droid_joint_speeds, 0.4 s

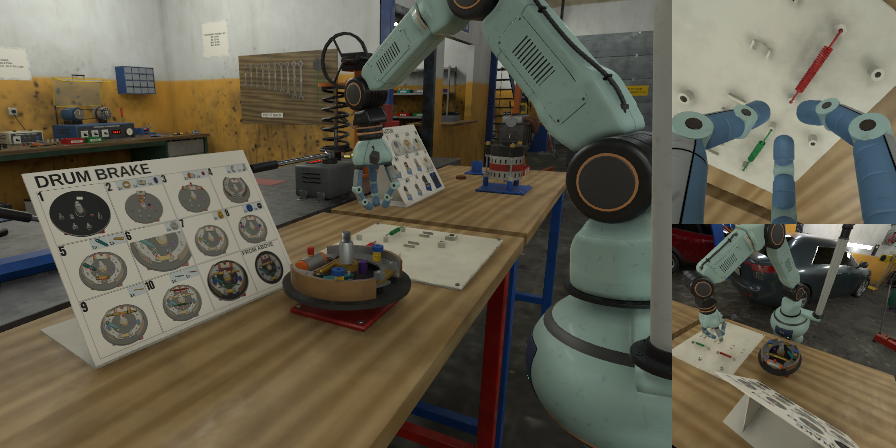R joints 22 28 90 -1 61 -21, 468 -205 123, -10 -3 -99, 99 0 -10, 25, tips 0 -21 146, 18 10 147, -18 10 146. Torso joints 289. Base. Camera -9 787 355, 49 -83 -25, -86 -51 -1

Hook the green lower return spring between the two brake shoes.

[0.35, 0.40, -0.52, 0.09, 0.11, -0.40, 0.82, 0.000, 0.000, 0.000, 0.000, 0.000, 0.000, 0.000, 0.000, 0.000, 0.000, 0.000, 0.000, 0.000]
